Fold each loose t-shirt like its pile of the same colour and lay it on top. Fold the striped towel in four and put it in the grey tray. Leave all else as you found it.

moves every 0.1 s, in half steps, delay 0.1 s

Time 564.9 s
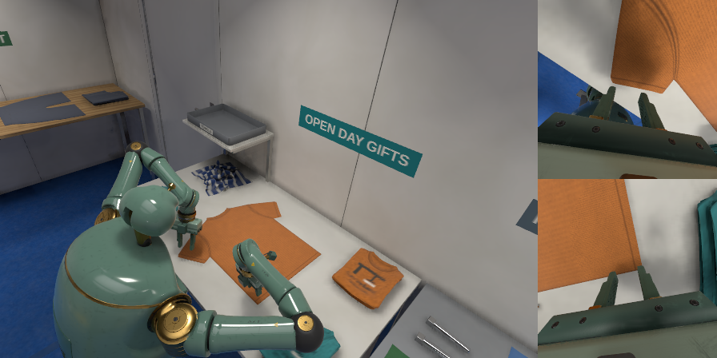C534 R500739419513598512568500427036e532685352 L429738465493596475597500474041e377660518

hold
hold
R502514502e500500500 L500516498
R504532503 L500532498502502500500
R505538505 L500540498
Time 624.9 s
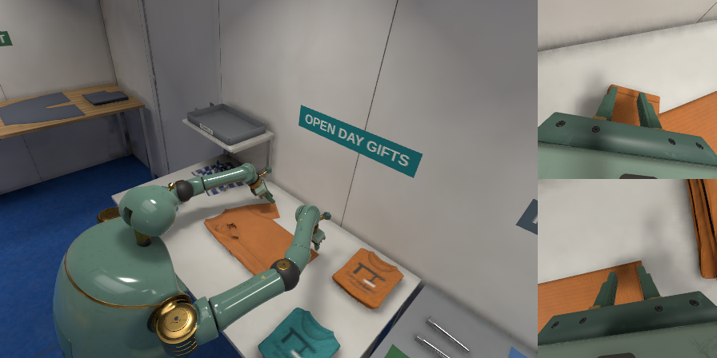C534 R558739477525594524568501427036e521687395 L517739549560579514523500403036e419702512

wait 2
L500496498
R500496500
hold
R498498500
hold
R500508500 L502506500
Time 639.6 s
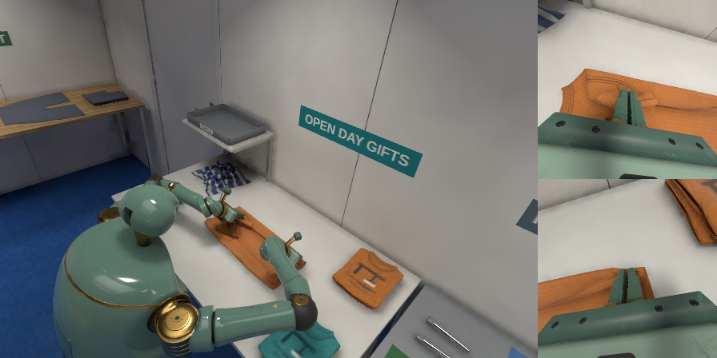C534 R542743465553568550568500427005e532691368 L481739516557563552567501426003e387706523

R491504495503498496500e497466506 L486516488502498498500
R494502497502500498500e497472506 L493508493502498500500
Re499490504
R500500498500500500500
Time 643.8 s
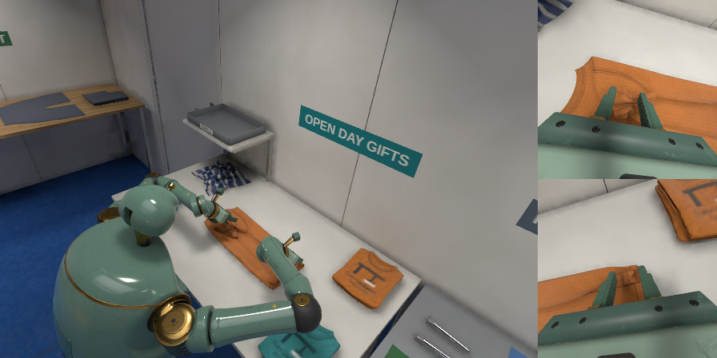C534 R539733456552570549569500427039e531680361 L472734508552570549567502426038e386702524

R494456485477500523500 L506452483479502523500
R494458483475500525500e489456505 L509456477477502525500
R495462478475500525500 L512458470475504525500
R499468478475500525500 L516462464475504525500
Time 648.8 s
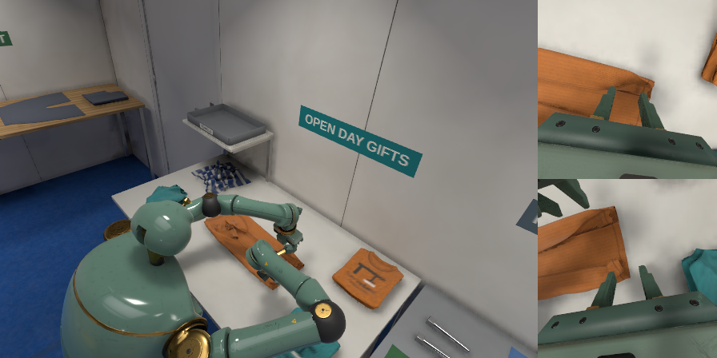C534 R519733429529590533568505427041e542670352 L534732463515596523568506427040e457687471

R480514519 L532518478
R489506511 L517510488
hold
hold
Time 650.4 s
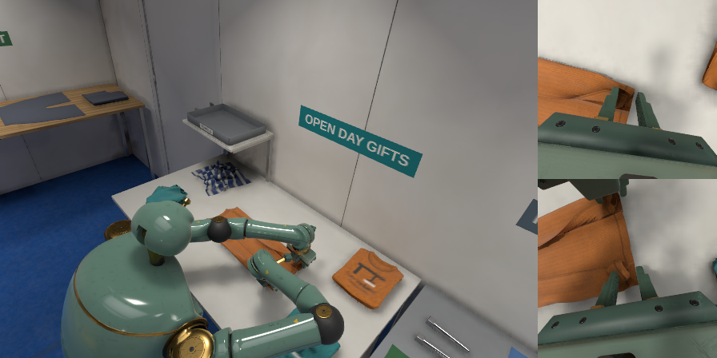C534 R518745433526589538568511427032e544679354 L546746458512595528568512428031e466694448

hold
hold
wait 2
R498500498 L500500500
R500502498 L500502500
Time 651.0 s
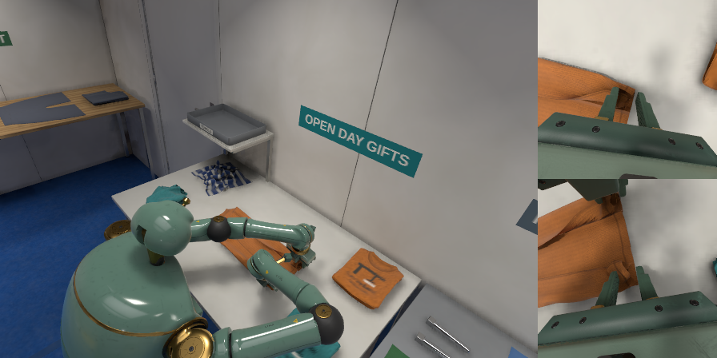C534 R518745433526589538568511427032e544679354 L545746458512595528568512428031e466694448

R500502500 L500504498
hold
R498502500 L498502500
hold
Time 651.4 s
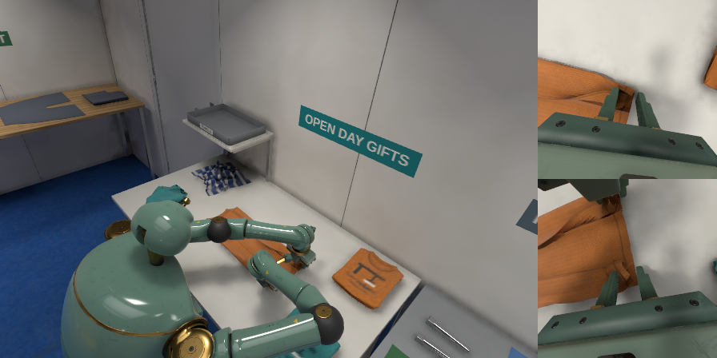C534 R518745433526589538568511427032e544679354 L546747458512595528568512428031e466694448

hold
R500500498 L500500498
R500502498 L500502498
hold
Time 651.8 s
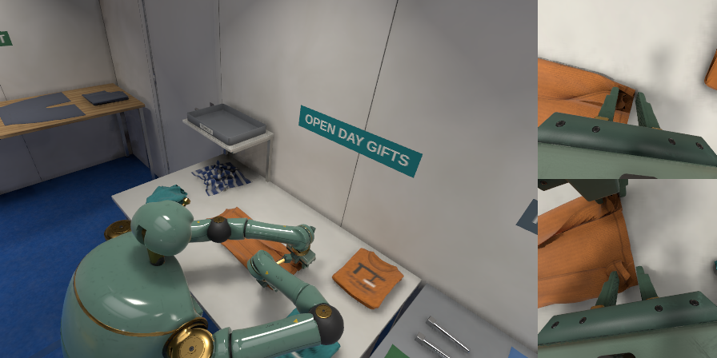C534 R518746433526589538568511427032e544680354 L545747458513595528568512428031e466694448

R498500500 L498500500
R498500500 L498502500
R498502500
R498502500502500500494 L500502500500500500495
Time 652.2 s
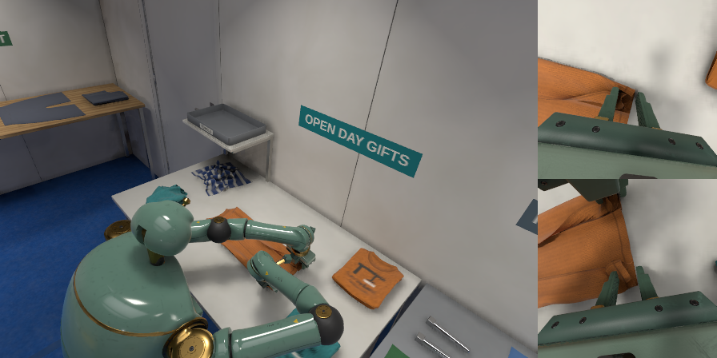C534 R518746433526589538568511427032e544680354 L545748458513595528568512428031e466695448

L498502500
R496500502500500500495 L496502502500500500494
L494502503
R496502502500500500495 L496502502500500500495
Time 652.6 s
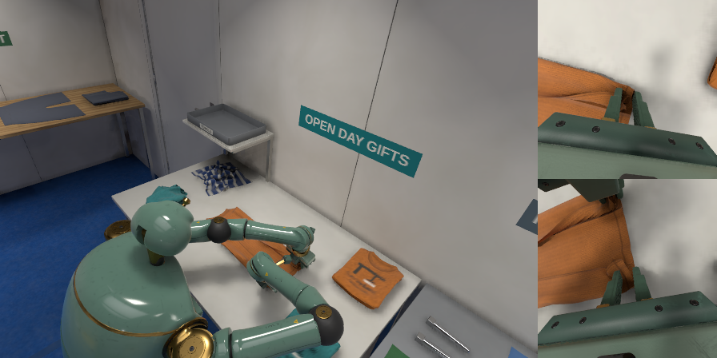C534 R518747433526589538568512427021e544680354 L545749458512595528568512428020e466695449

R496502502 L496502502
R496502502500500500495 L496502502500500500495
R496500502
R496500502500500500497 L496502502500500500497
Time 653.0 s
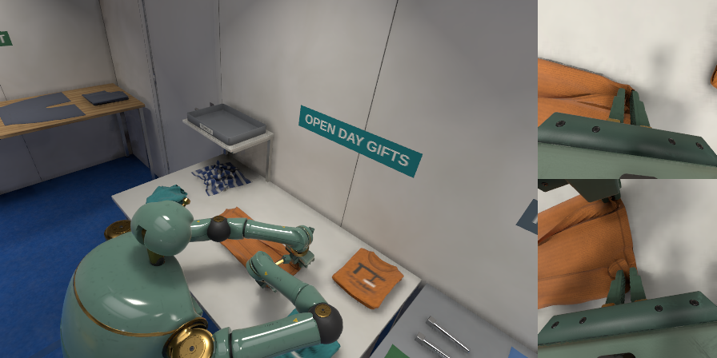C534 R517747434526589538567512427011e544681355 L544749459512595528568513428011e466696451

R496502502 L496502502
R496502502500500500495 L496504502
R496502502 L497504504
R496500502
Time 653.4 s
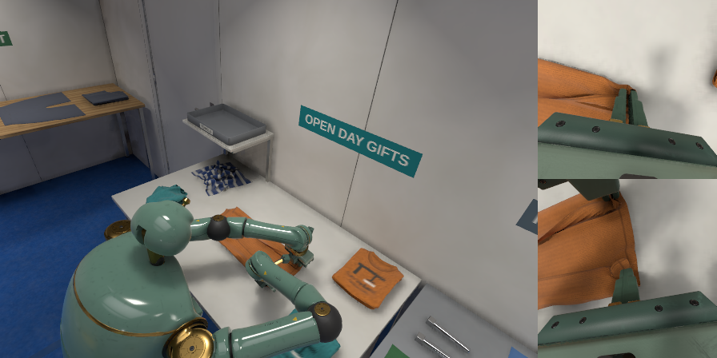C534 R517748435526589538567512427000e544681356 L544749459512595528568513427006e465696452

R498500502 L496504502
R500502500
L498504500500500500495
hold
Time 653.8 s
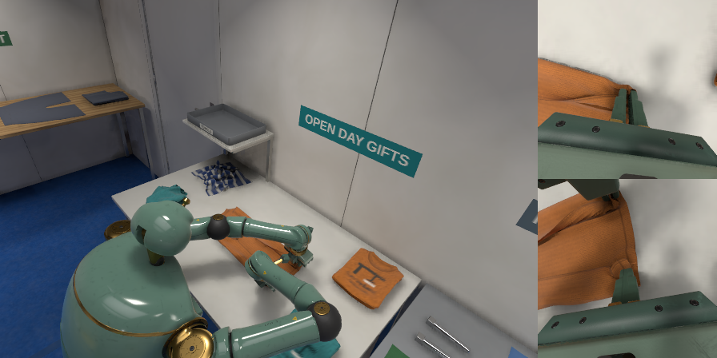C534 R516748435526589538567512427000e544681357 L544749460513595528568513427006e465696453

R500502500
L500504500
hold
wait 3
R500494500496500500500
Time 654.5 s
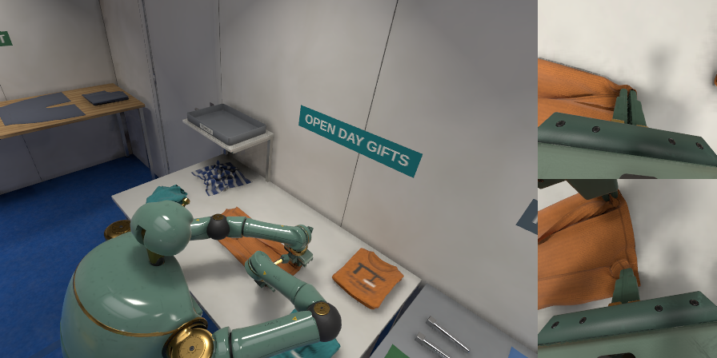C534 R516748435526589538568512427000e544681357 L543749460513595528568513427003e465696453

R498488500494498499500
R498484502494498499500
R498484502494500499500
R496486502492500499500
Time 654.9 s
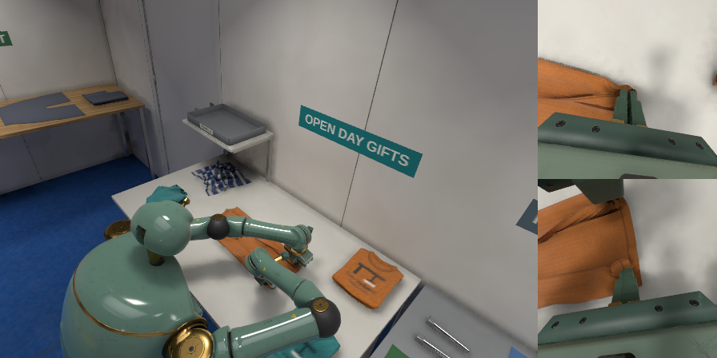C534 R516746435526590535568509427000e543679358 L543749460512595528568513427003e465696453

R496488502494500499538
R495492505496500499500
R495496507
R497508504
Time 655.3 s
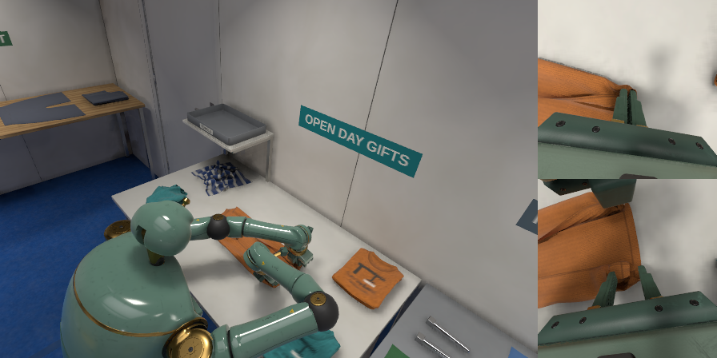C534 R515744436527591531568505427038e542677361 L543749460512595528568513427003e465696453

R498518500
R500514500
R500504500
hold
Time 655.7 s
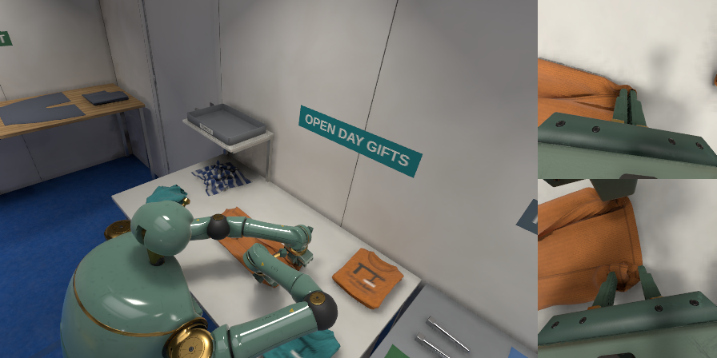C534 R515746436527591531568505427038e542678362 L543749460512595528568513427003e465696453

hold
hold
hold
R500502500
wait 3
R500502500
hold
R500502500
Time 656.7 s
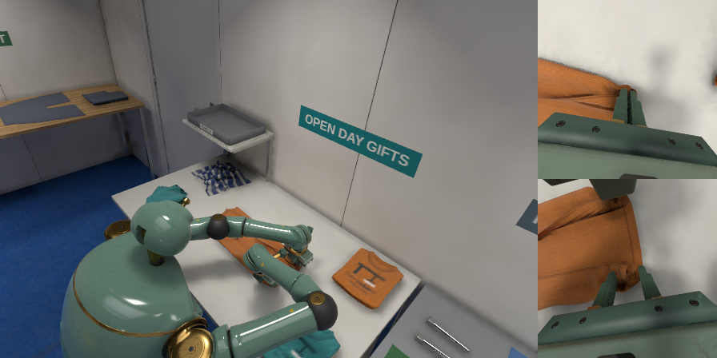C534 R515747436527591531568505427038e542679362 L543749460512595528568513427003e465696453

R500502500
R500504500
hold
R498502500
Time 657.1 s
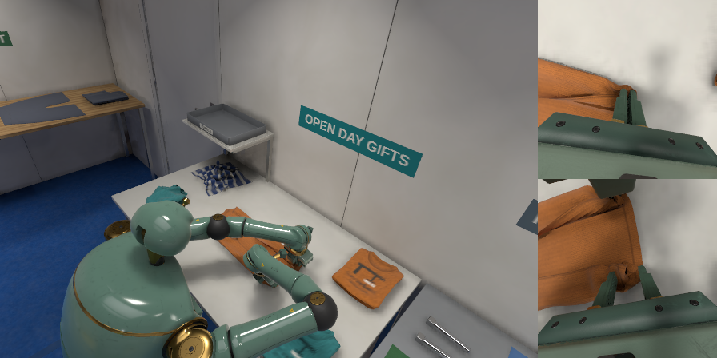C534 R515748436527591531568505427038e542679362 L543749460512595528568513427003e465696453

R498502500
R500504500
hold
hold
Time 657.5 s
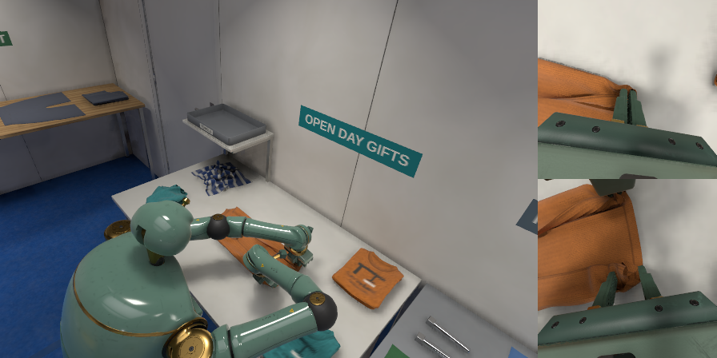C534 R515748436527591531568505427038e542679362 L543749460513595528568513427003e465696453

R500504500
R500504500500500500494
R498504502
R496504502500500500490
R496504502
R498504502498500500493
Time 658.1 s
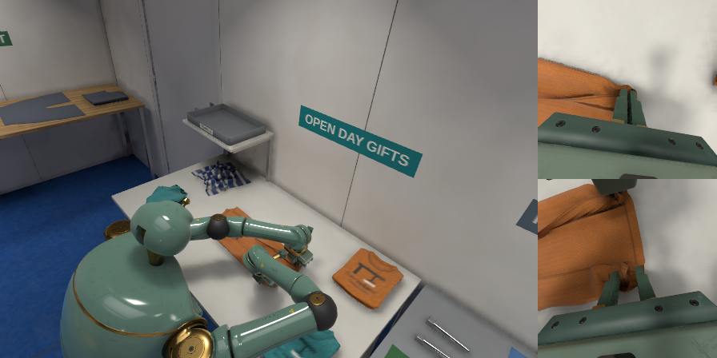C534 R515748437527591532568505427028e542680363 L543749460513595528568513427003e465696453

R497504504
R497504504498500498495
hold
R498504502500500500495
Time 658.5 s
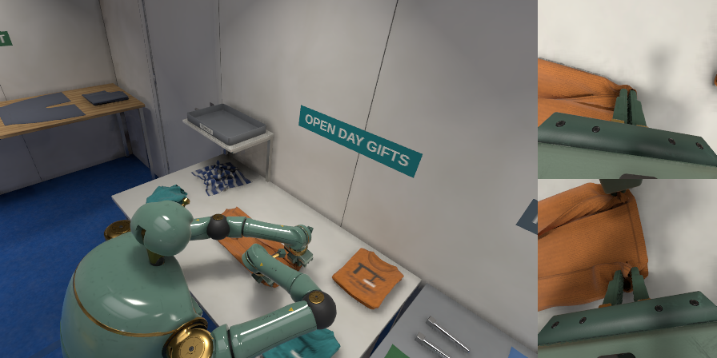C534 R514748438527591531568505427016e541679364 L543749460513595528568513427003e465696453

R498504502
R498504502500500500497
R497504504
R497504504498500500495
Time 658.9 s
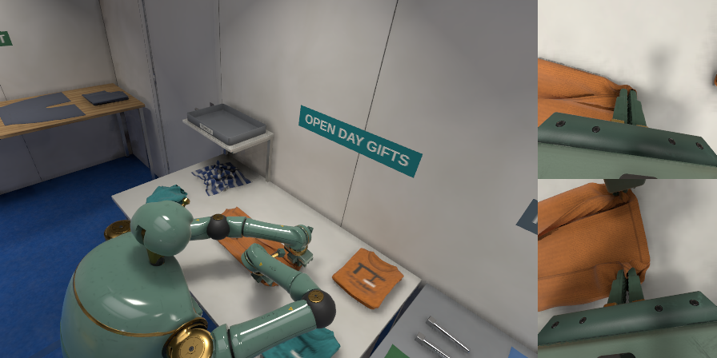C534 R514748438527591532568505427006e541680364 L543749460513595528568513427003e465696453

R496506502
R498504502
hold
hold
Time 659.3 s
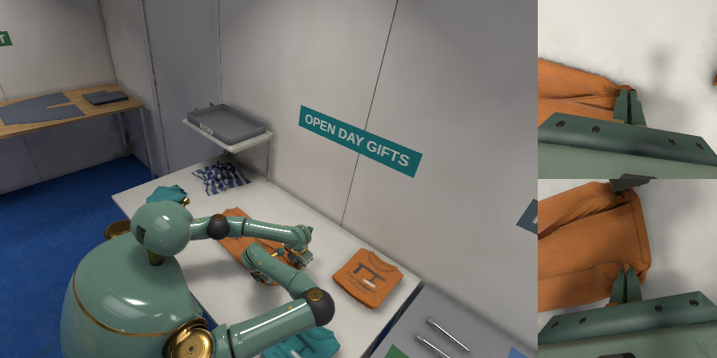C534 R513748439527591531568505427003e541679365 L543749460513595528568513427003e465696453

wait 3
R494496501 L497496504496500497500
R490486503498500498500 L493486509493500495500
R485474508496500497500 L488472518491498493500
R479462511495500495500 L484462520491498491500
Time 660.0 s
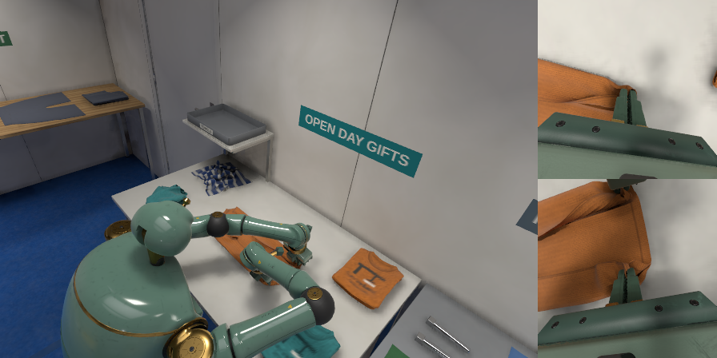C534 R512747439527591531568504427003e540678367 L543748461514595526568510427003e463696458

R473458513495500495500 L481456523489500491500
R472458516493500495500 L477456525489500491500
R472458518 L475458527
R470458520 L473460529498500498500
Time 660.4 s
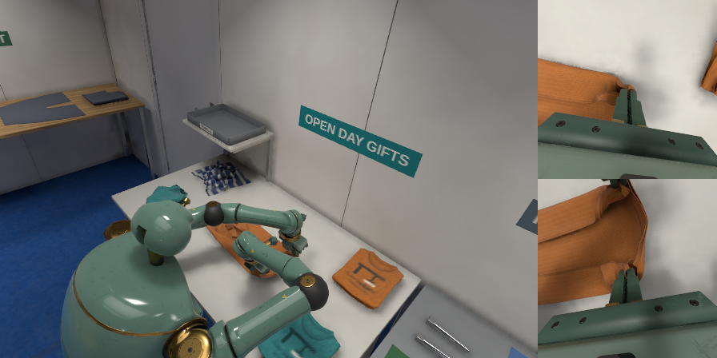C534 R507739442531591527568498427003e536672373 L539740466521596519569500427003e458693470

R468460520 L473460529
R467460524 L471460530
R467464524 L471464530
R469468524 L473468527
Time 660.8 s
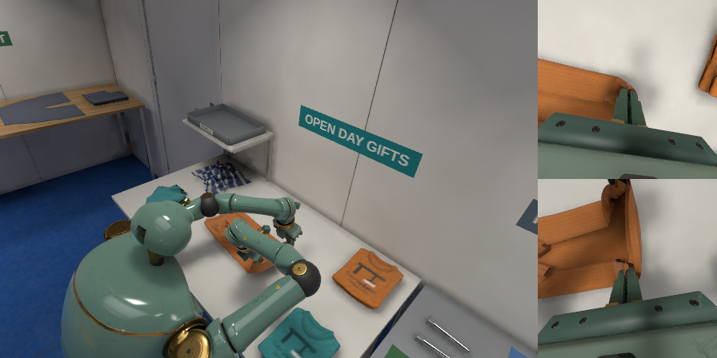C534 R501730447531591526568497427003e531666378 L534731472521596518569498427003e452690478

R474474519 L479474523
R480482515 L484482516
R489490507 L493492507
L496496502
